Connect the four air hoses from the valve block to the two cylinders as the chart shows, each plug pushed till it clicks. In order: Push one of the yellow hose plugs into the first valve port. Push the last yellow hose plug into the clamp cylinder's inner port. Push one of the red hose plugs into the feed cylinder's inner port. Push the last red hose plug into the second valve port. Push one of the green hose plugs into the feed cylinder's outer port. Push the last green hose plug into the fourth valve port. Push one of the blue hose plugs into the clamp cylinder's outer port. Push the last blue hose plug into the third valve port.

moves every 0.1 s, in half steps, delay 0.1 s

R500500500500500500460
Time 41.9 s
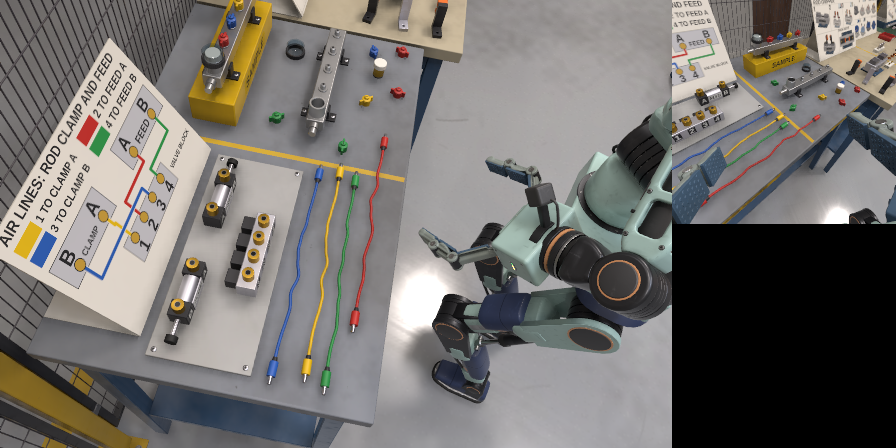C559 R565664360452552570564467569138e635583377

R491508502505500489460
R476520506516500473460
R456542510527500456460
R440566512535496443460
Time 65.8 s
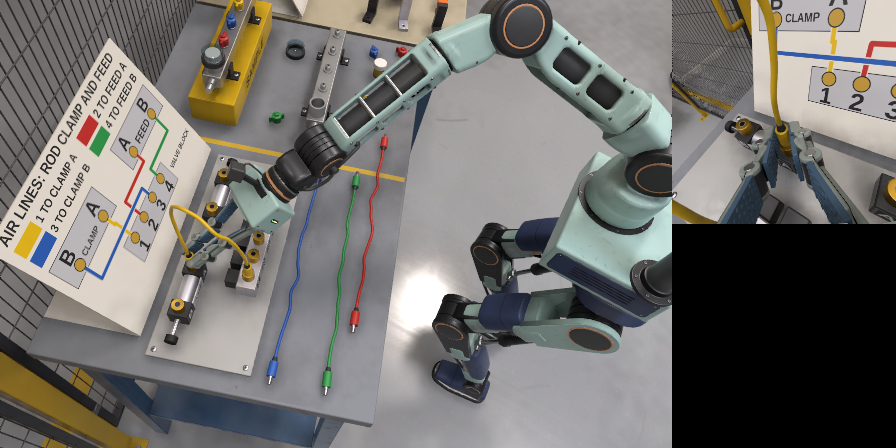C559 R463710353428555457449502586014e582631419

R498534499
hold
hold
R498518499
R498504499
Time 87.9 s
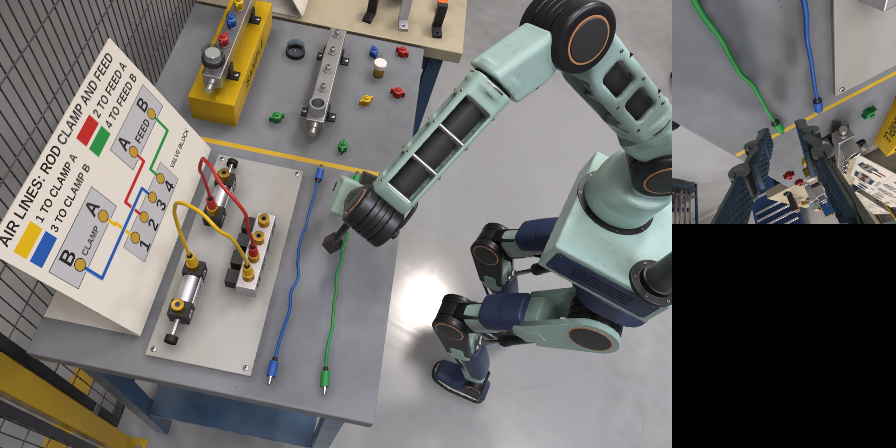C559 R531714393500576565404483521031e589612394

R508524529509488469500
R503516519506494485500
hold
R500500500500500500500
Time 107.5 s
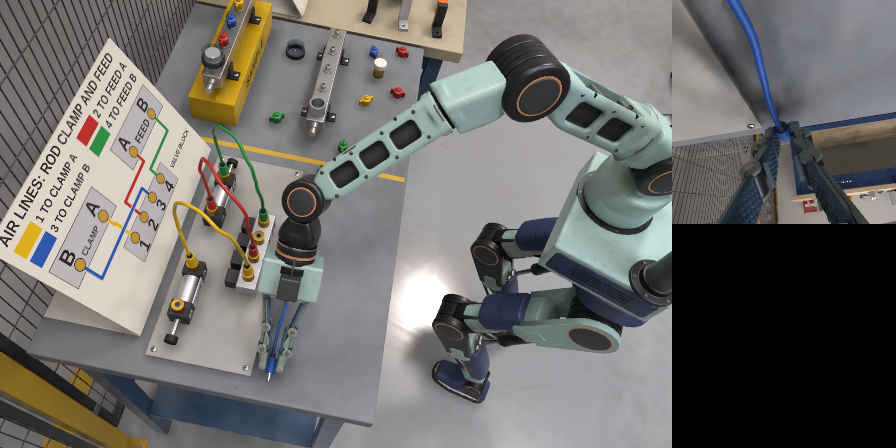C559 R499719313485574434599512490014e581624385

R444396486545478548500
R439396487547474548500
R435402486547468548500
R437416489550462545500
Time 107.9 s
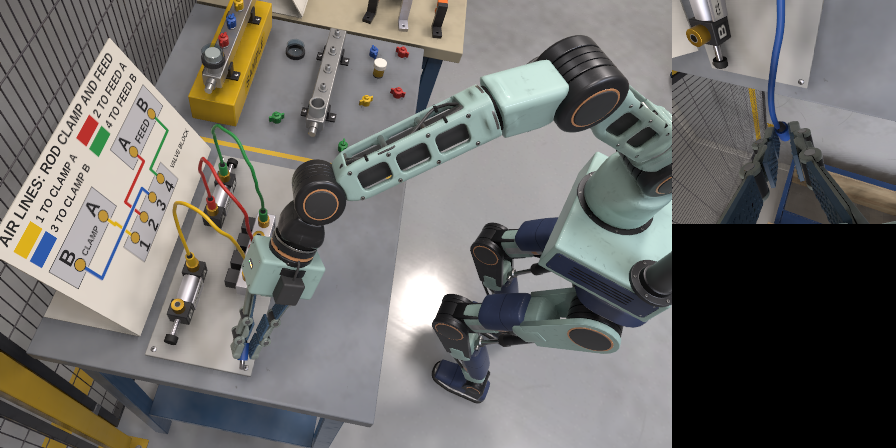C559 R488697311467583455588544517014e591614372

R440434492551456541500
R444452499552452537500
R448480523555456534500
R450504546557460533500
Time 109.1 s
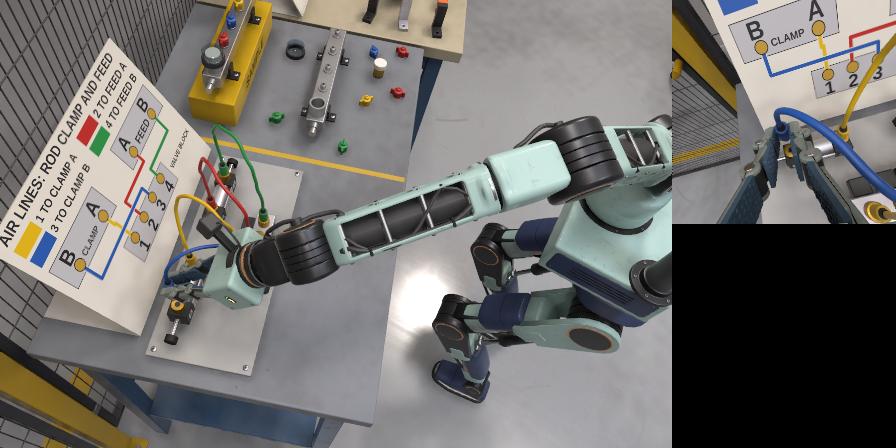C559 R461698333430571511517502598014e590627352

hold
hold
hold
hold
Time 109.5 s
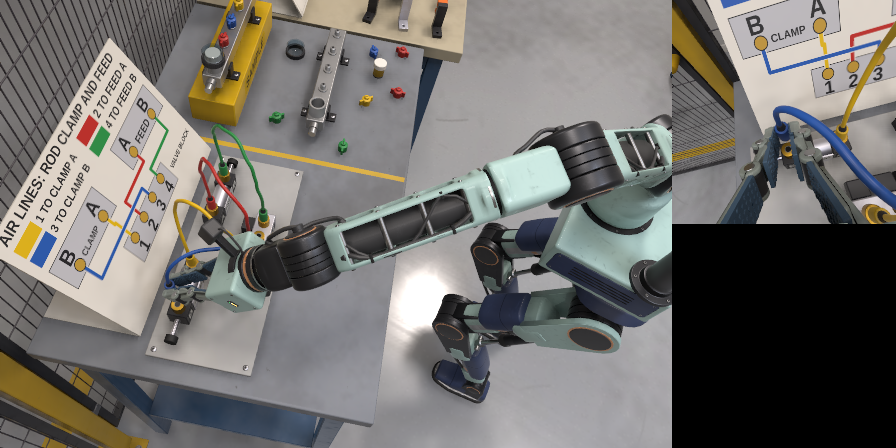C559 R461700333430570511516500599014e591627351

R502518494
R503532490
R500534492
R501528498
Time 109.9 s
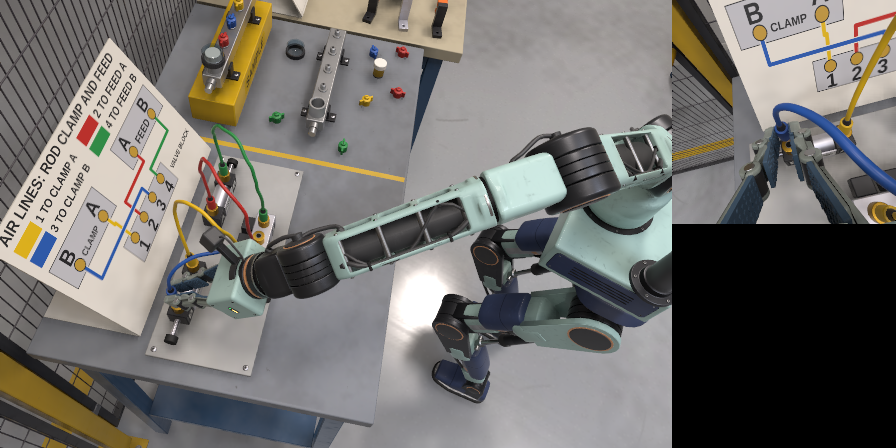C559 R461704331430570511516500599014e590629350

R500524500
R501522498
R501520498
R500526500
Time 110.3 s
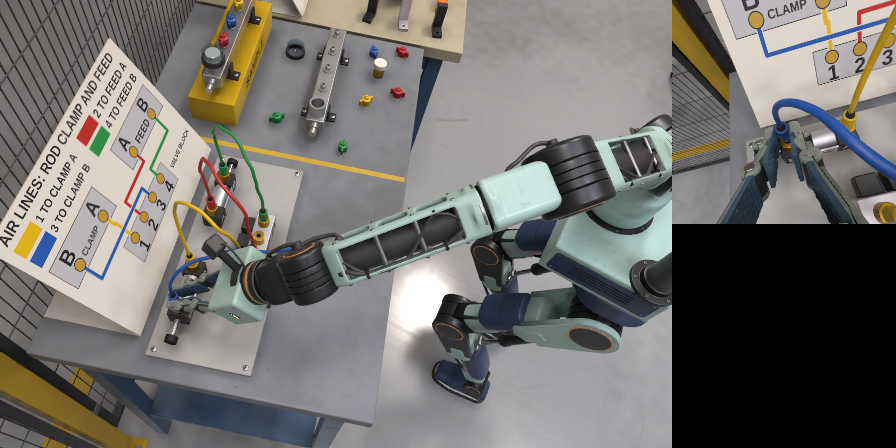C559 R461708331429570511516500599014e590631349

R498534499
R498530499
R500536500
R500540500
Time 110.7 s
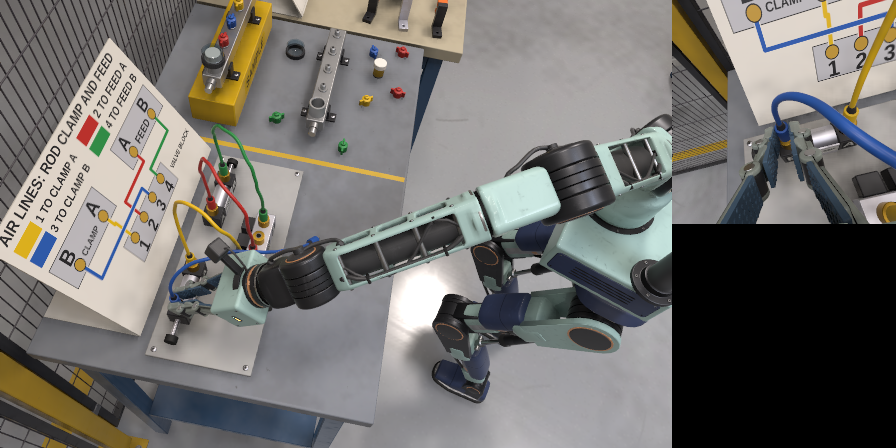C559 R461711331429569511516501599014e590633348

R498536499
hold
hold
hold
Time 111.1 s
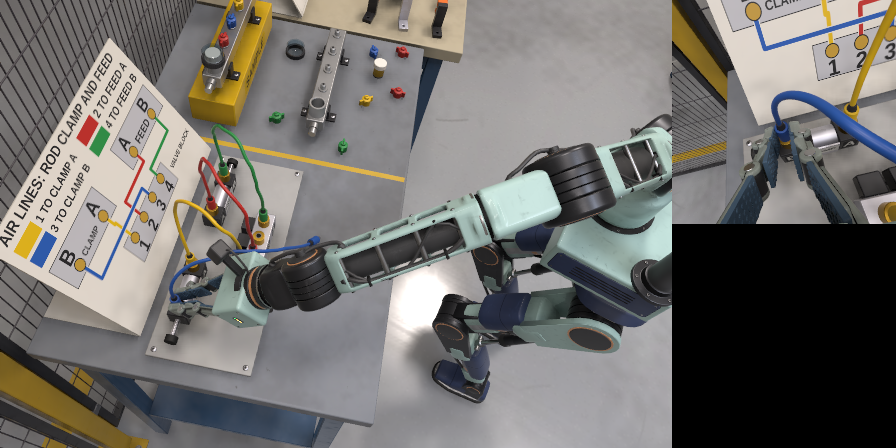C559 R461711331428568512516501599014e590634347

R498518499
R498504499
R498502499
hold
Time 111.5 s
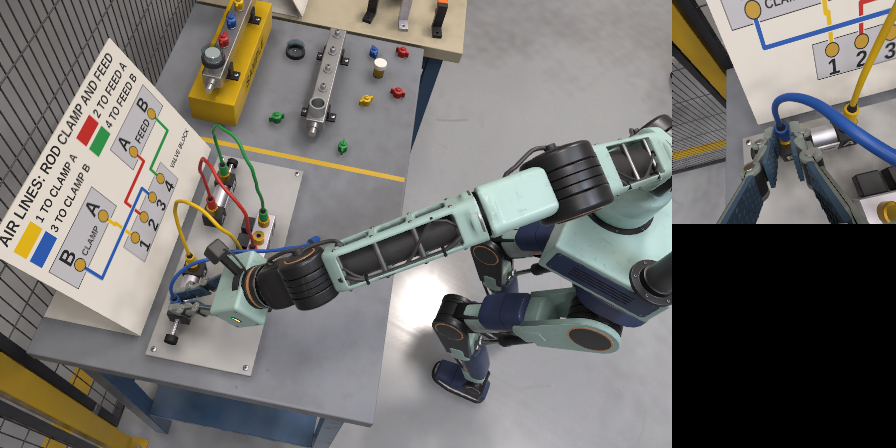C559 R461711331429570512517500599014e590633348

R498502499
hold
R498502499500500500514
R498502499500500500512
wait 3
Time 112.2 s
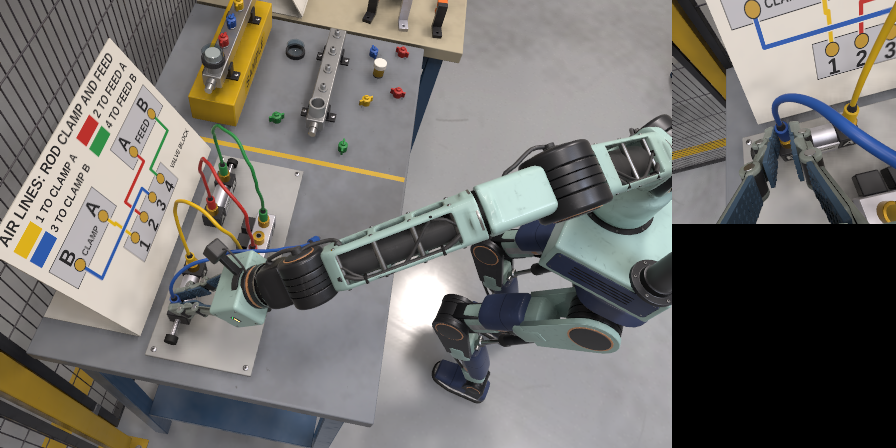C559 R461711331430570512517500599016e589633348

R500500500
hold
hold
hold
R522476496501500498505
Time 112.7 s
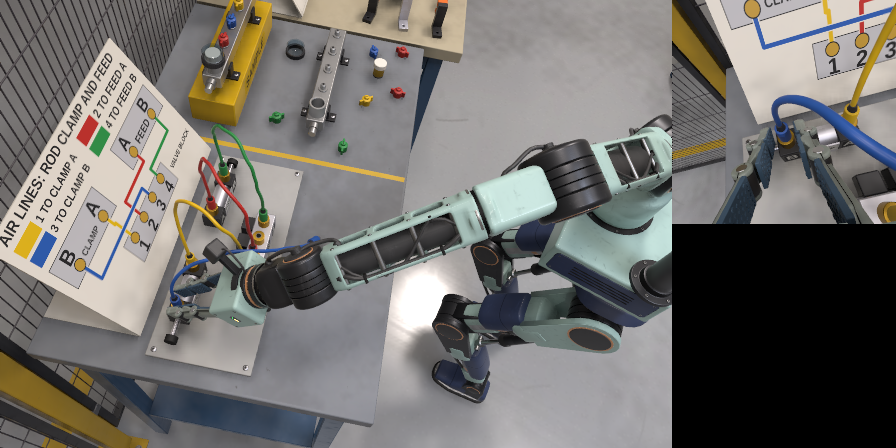C559 R461711331430570512516500599027e589633349

R549454497501500496500
R581456506504496487500
R602480520508492473500e548420522
R614494530515488469500e546426528
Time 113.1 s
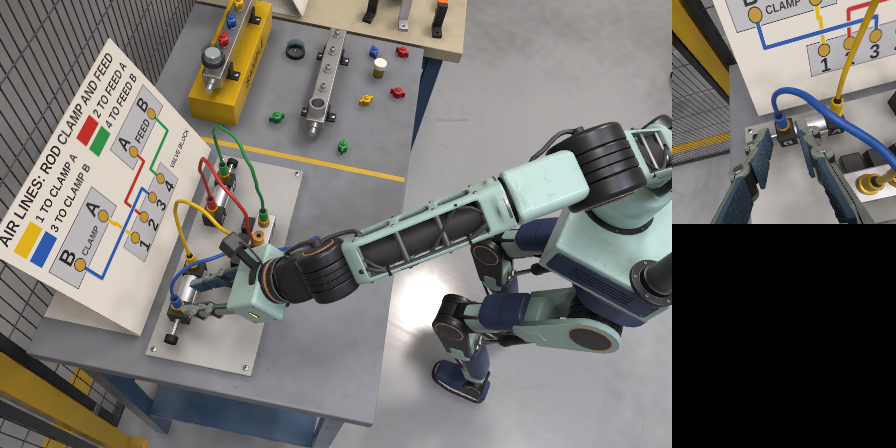C559 R471704331432573511515498599031e596622349

R617502535521482469500e543434531
R617508543530476469500
R615512551537472471500
R604516560545470471500
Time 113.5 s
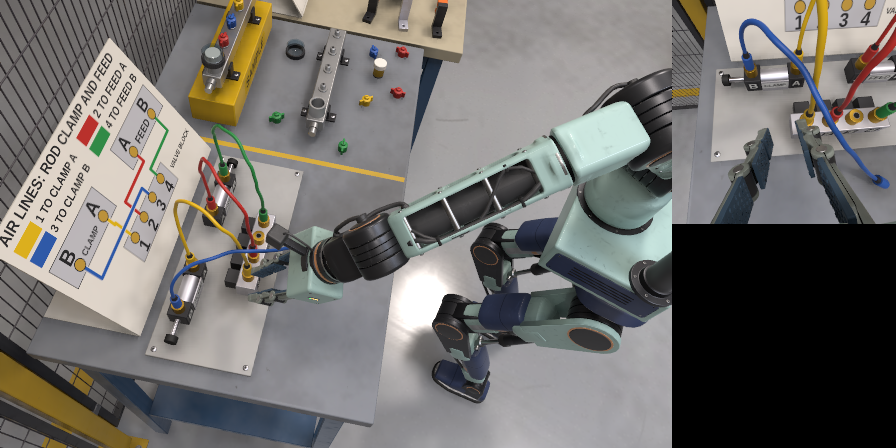C559 R496704339448584516499481598031e607606355

R592520573552472469500
R576526577552476469500
R557528570547480472500
R527532553533486478500e485522481
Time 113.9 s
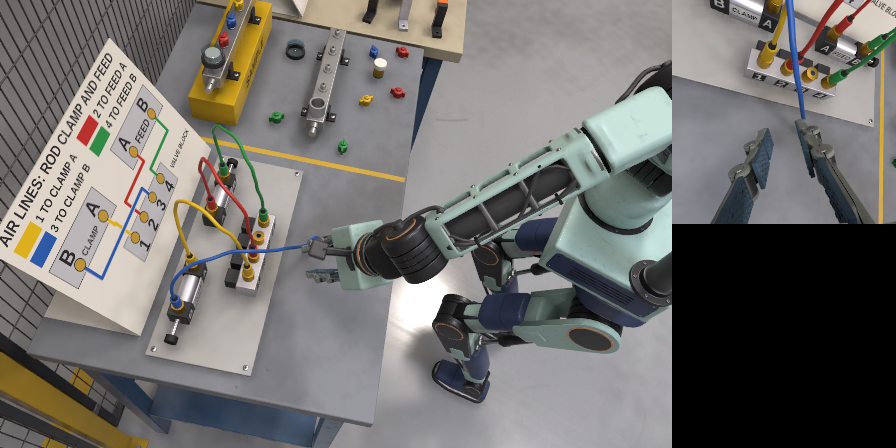C559 R516708353460584536472452583032e613601356

R503532534521490483500
R496522515
R496508505503500497500
R500500500501500498500
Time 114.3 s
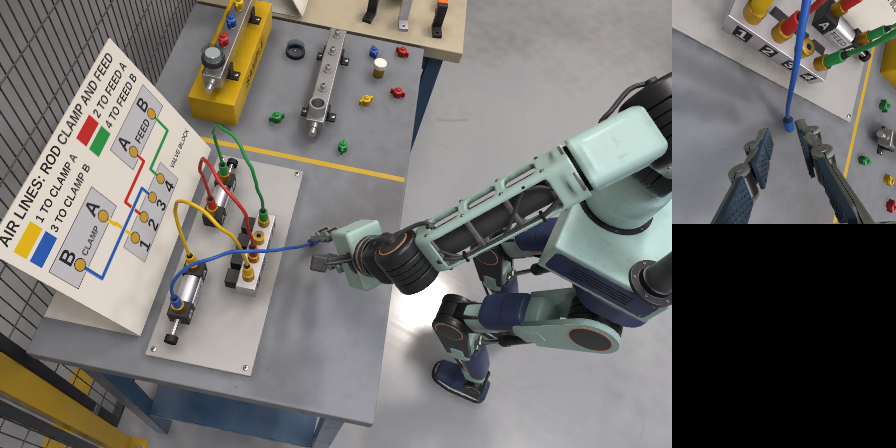C559 R519714361466582547460442571031e610605353

hold
hold
R498512520490500506500
R498526537482500512500
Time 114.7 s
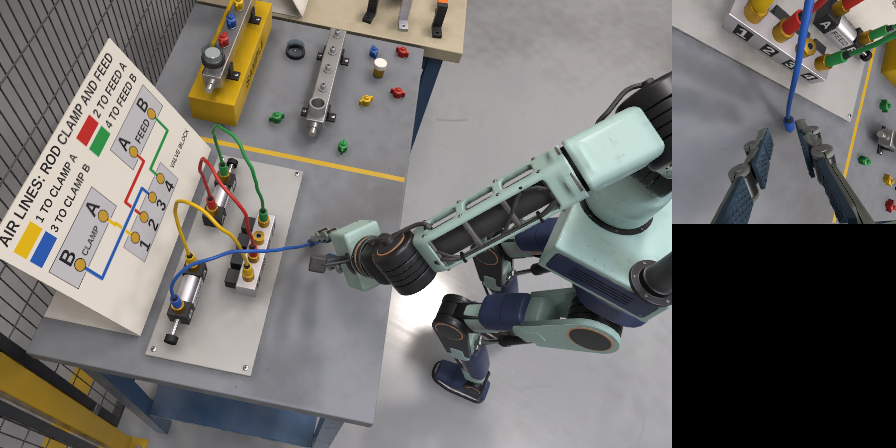C559 R519714361467582547459443571031e609606353

R494530538485500510500
R489532524492498506500
R485532517
R487532515500500500475
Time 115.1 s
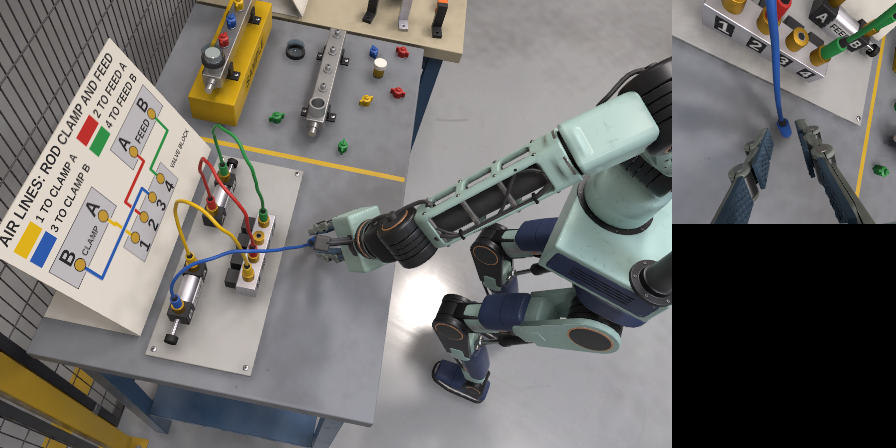C559 R518720368461584539462447576031e609604356

R493518509
hold
R500500500
hold
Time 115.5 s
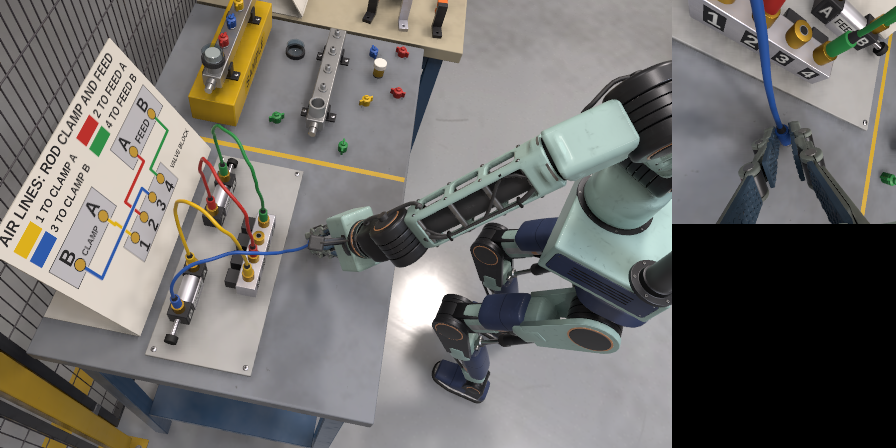C559 R516724370461584539462447576015e606606356

hold
hold
hold
R498468499492502508500
R491434493480504519500
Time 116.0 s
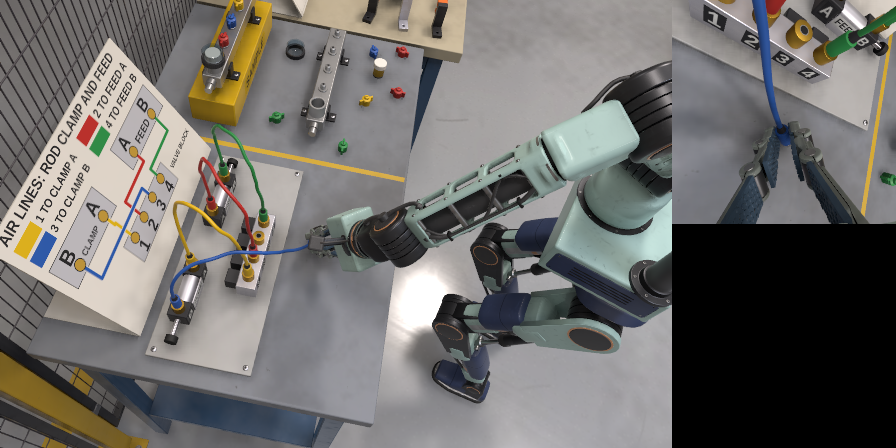C559 R516724370461584538463447576014e606606356

R477414479462508531500e553444534
R455414469447514539500
R435414473445516541500
R424418491447518541500
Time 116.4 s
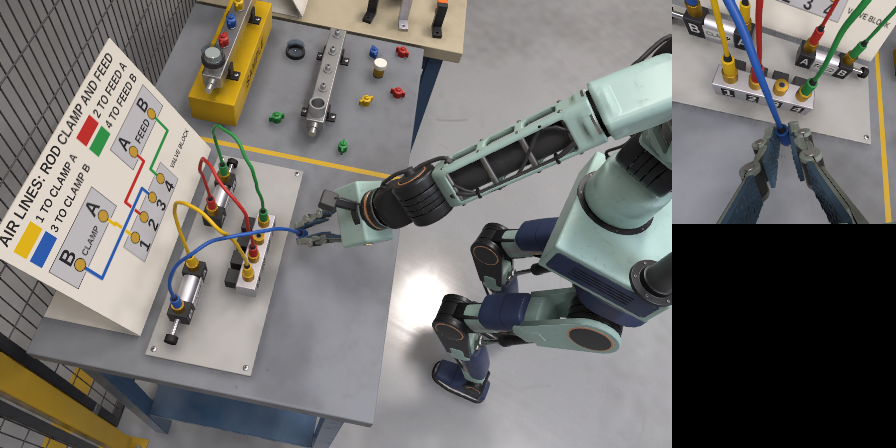C559 R509706365442580517481467592014e616596362

R420444513454518539500
R424474526463514535500
R452510522475508524500
R483530510484506514500
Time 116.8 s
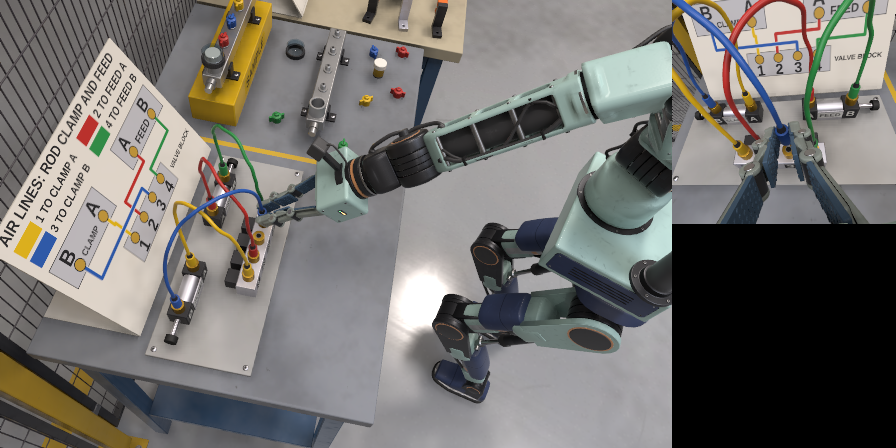C559 R492696368424565501497496600014e615595364

R498524501492504506500
hold
hold
hold
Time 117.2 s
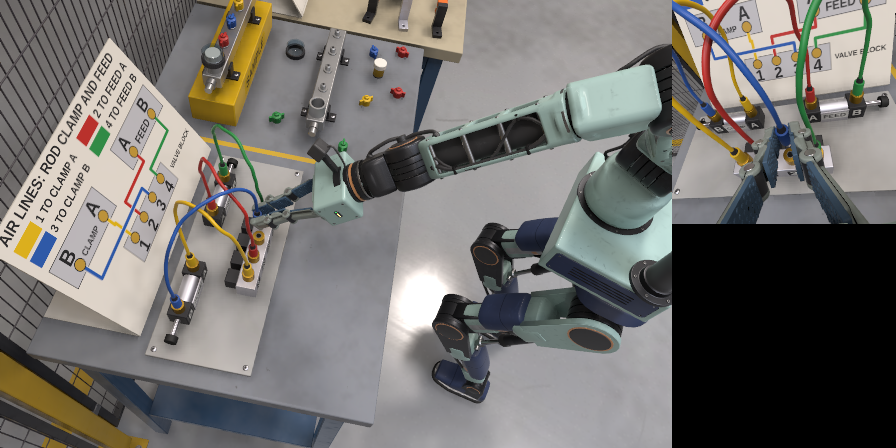C559 R491700368421562499500501600014e612599359

R499520496
R498536493
R496536493499500502500e483524479
R499526498
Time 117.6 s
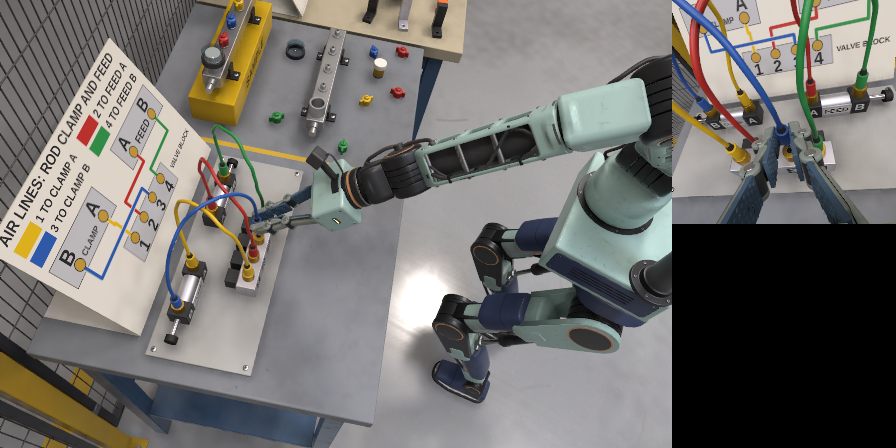C559 R491705368421562499500501600014e610602357

R502524501
R501524498
R500522500
R500530500
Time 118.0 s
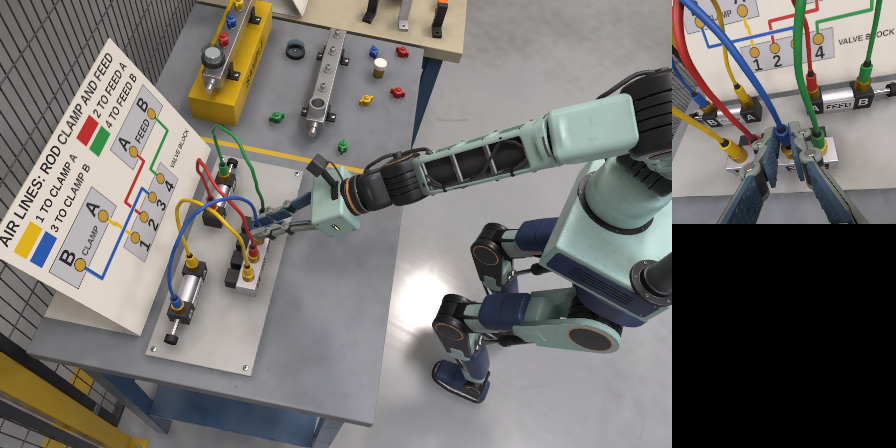C559 R491708367420560499500502600014e608605354

R500540500
R500548500
R502556499
R502560499
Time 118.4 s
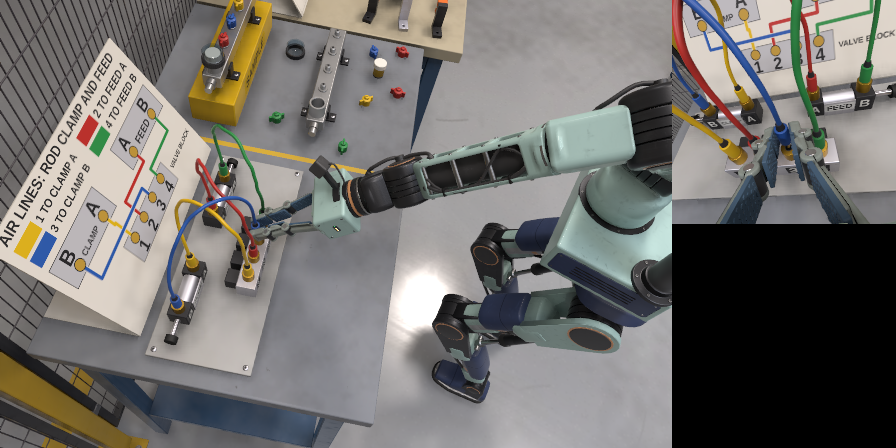C559 R491711367420560499500502600015e607607352

R496504499500500500500
hold
hold
hold
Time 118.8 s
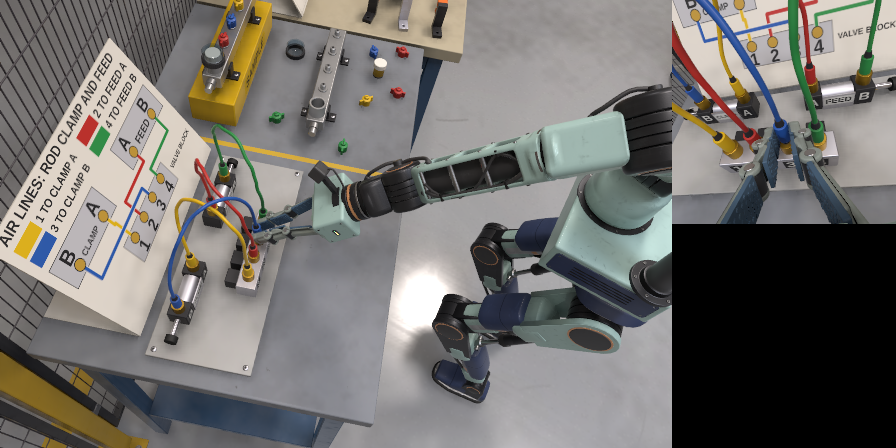C559 R491712367420560499500501600014e607609351

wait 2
R498502499
R500500500
R500500500501500498514
R500500500501500498506
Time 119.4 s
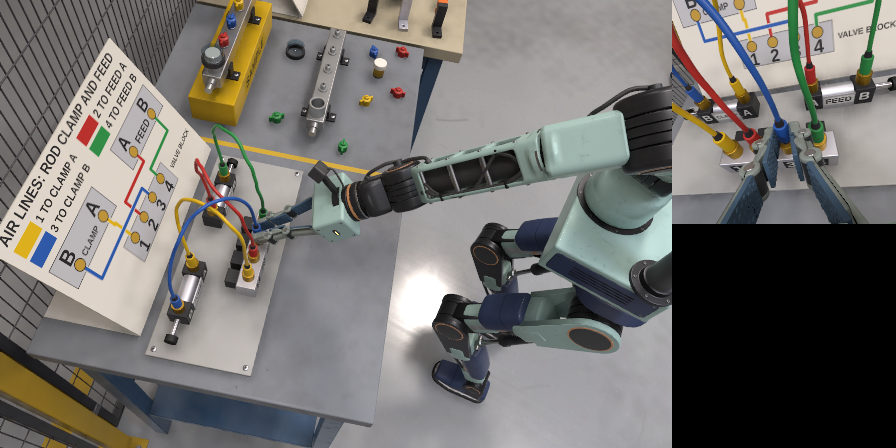C559 R491712367420560499500501600015e607608351

hold
hold
hold
hold
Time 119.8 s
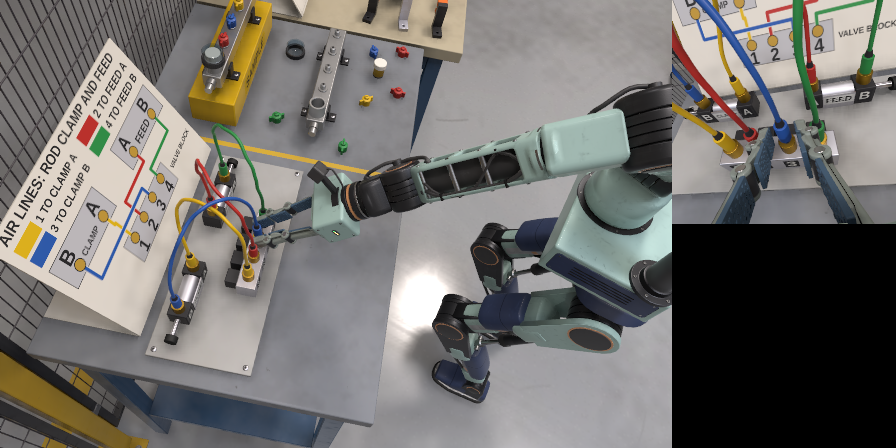C559 R491712367420560499500501600026e607608351

hold
hold
R500486500
R499452498
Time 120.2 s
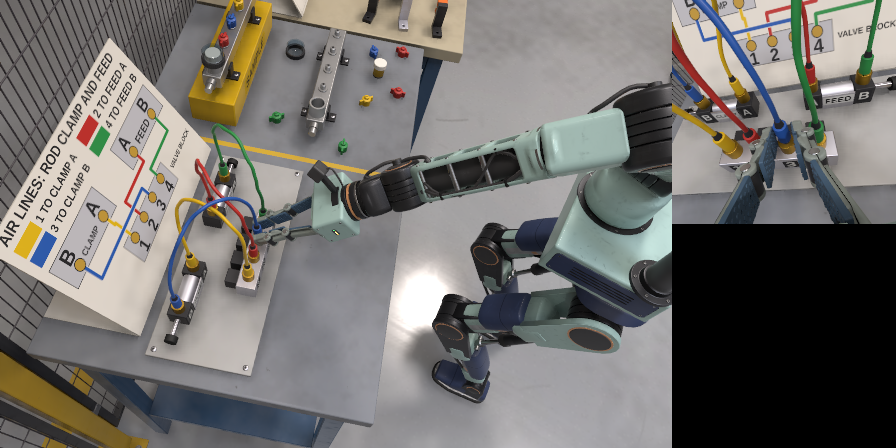C559 R491712368420560499500501600021e607608351

R499438498
R500462500
R499494502500500500486
hold
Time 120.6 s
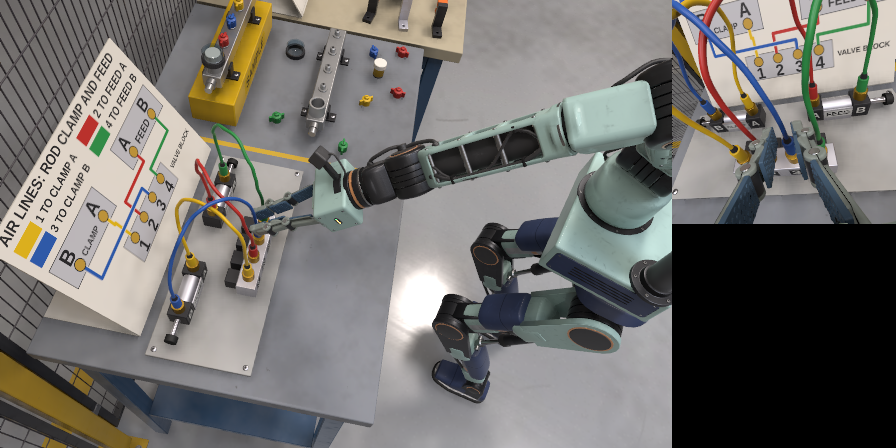C559 R491702367420560499500501600021e611602356

hold
hold
R501500498500500500497
hold
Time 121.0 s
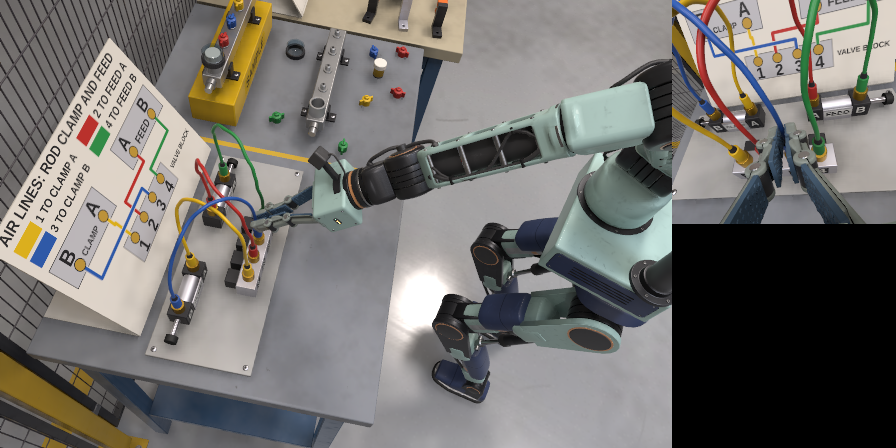C559 R491703367420560499500501600005e611602356

R500506500
R500518500500500500508
R500530500
R502540501
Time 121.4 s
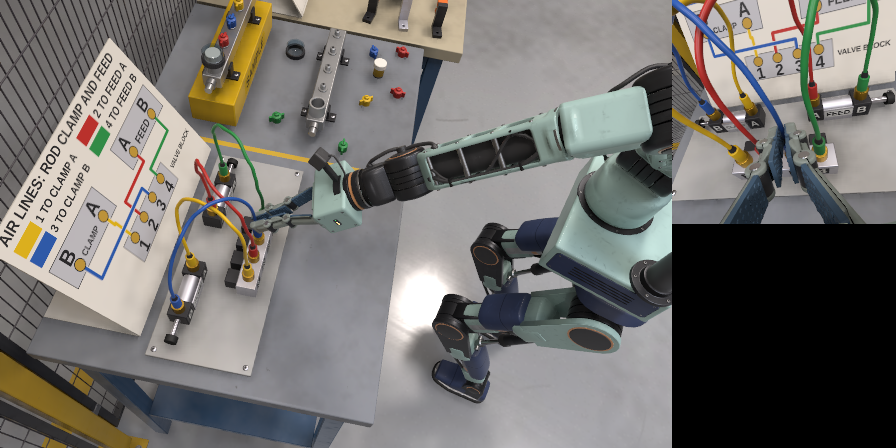C559 R491704367419559499500502600005e611603355

R502544501
R502542501
hold
hold
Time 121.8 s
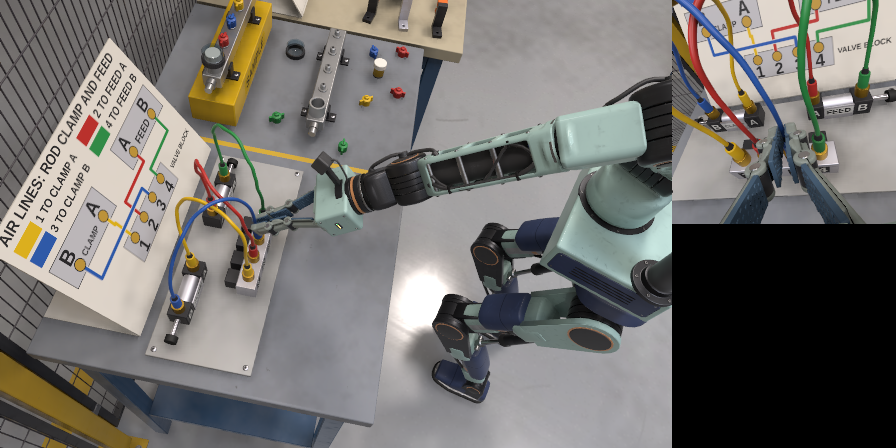C559 R491706367418558499500502600005e610606352

hold
R498516499
R498504499
R498500499
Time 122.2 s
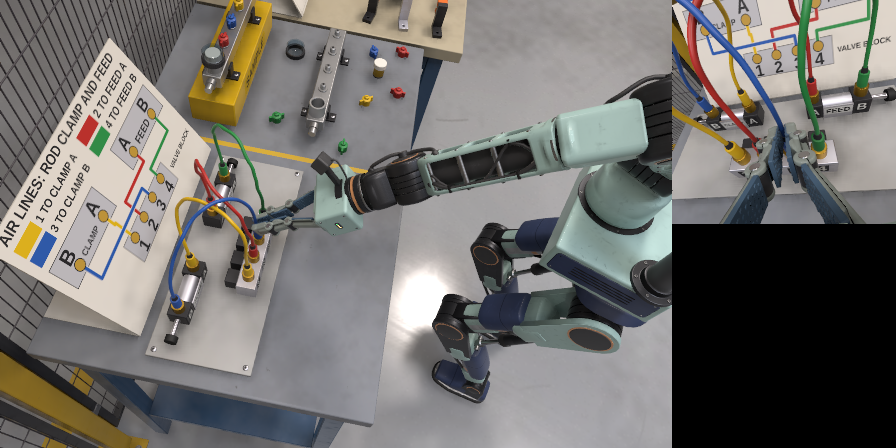C559 R491706367419559499500501600006e610605352

hold
hold
R496500499500500500521
hold
R498502499
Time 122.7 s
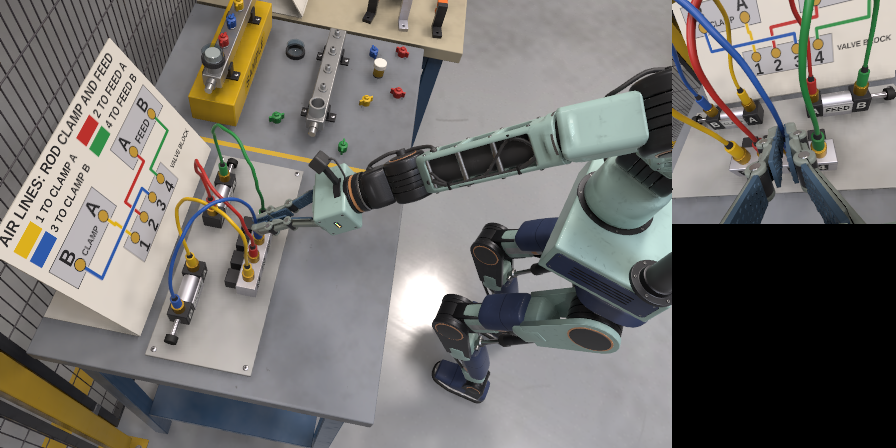C559 R491705367420560499500501600006e610604354

hold
hold
hold
R510490501
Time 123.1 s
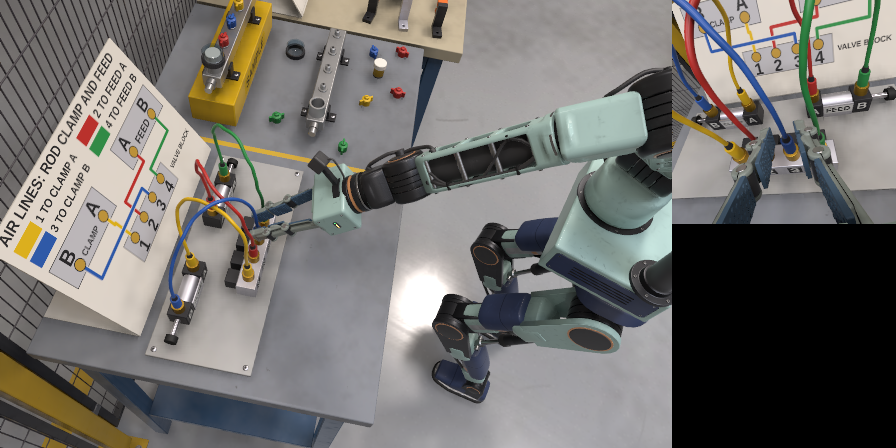C559 R491706367420560499500501600027e610604354

R531470500
R534466499
R518484501e521492491
Re508510473
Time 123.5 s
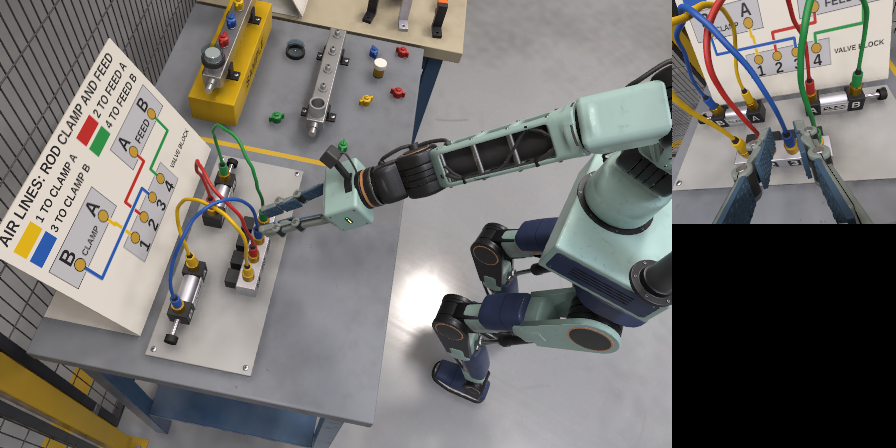C559 R496701367420560499500501600027e615600355

R499502498e505516468
Re505518466
Re506520464
Re506522462
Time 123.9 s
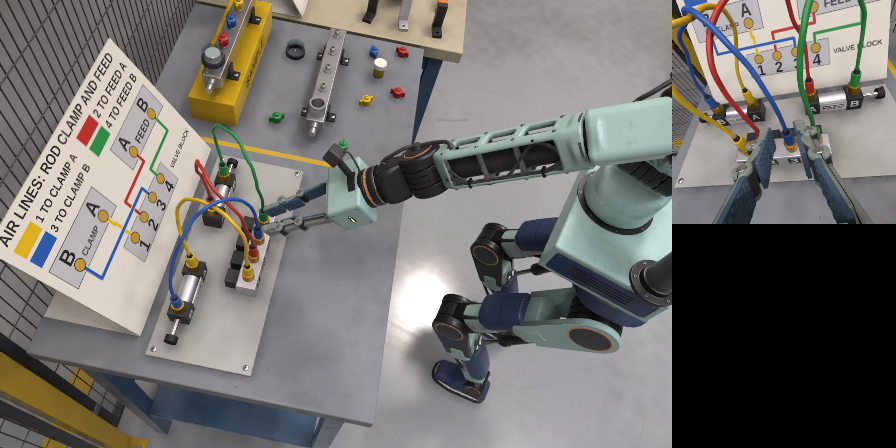C559 R497701367420560499500501600027e617602349

Re505526460
Re506530456
Re507534454
Re507540454
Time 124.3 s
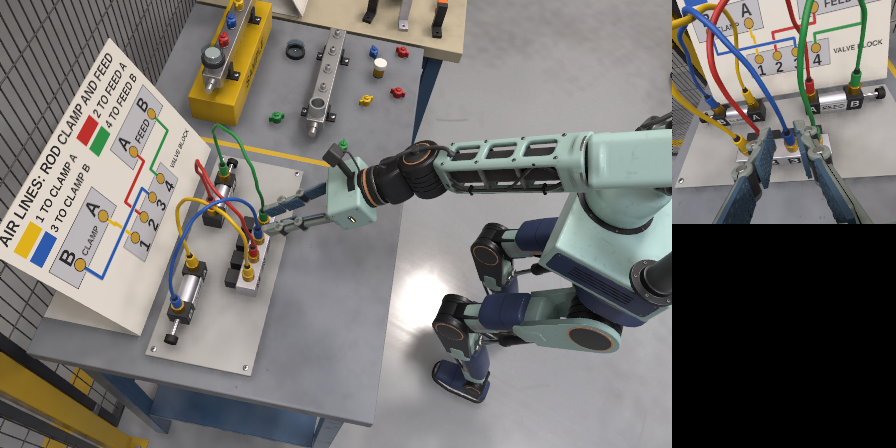C559 R496701367420560499500501600027e618607341

Re507544452
R500498500e508550450
Re506556450
Re505562452
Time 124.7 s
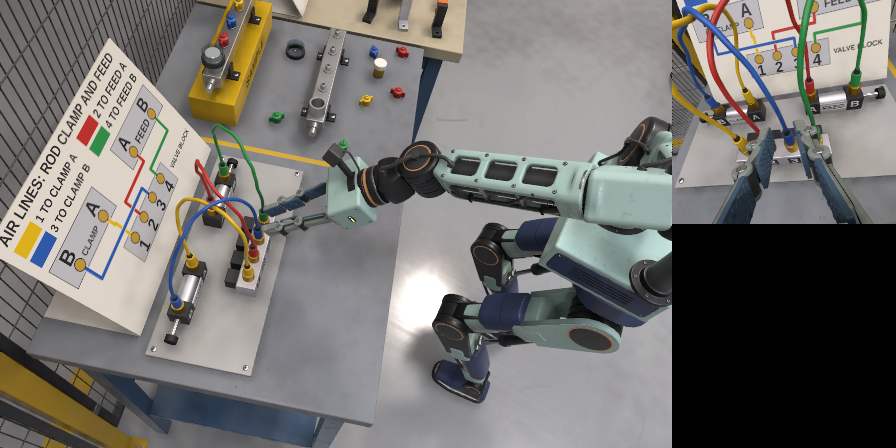C559 R496700367420561499500501600027e620616331

Re503568453
Re502574455
Re501578459
R499500498e502580463
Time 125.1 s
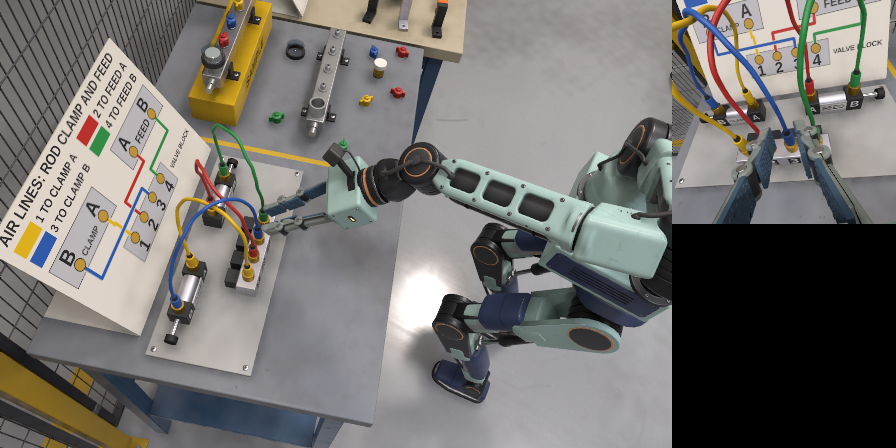C559 R497700368420561499500501600027e621630321

Re498586468
Re497588474
Re495590480
Re494594486
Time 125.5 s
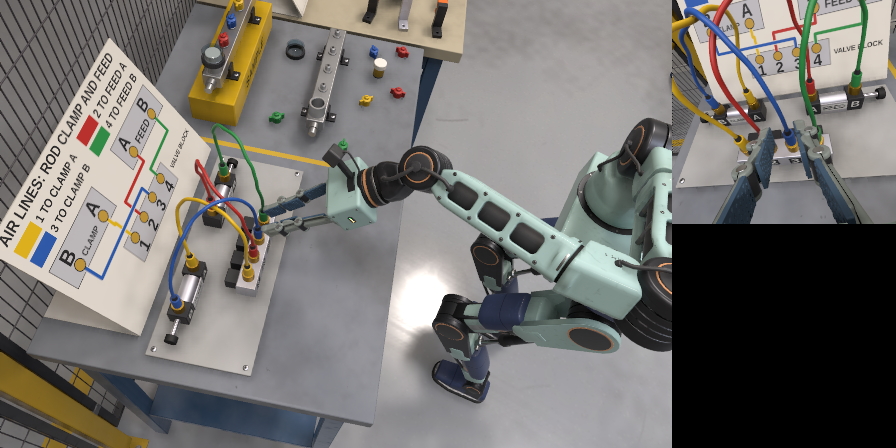C559 R496700367420561500500501600027e621649314

Re489596495
R500500500
hold
hold
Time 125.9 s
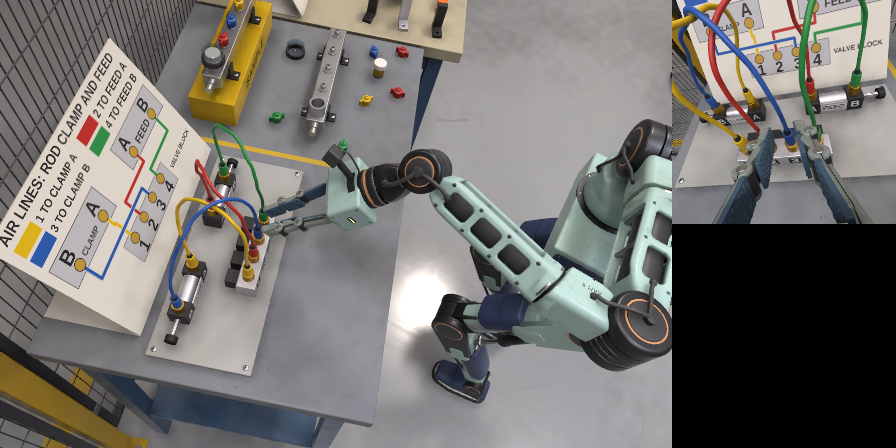C559 R496701367421561500500501600027e619666312

R512492501500498500533
R541468501
R568446502
R578440503
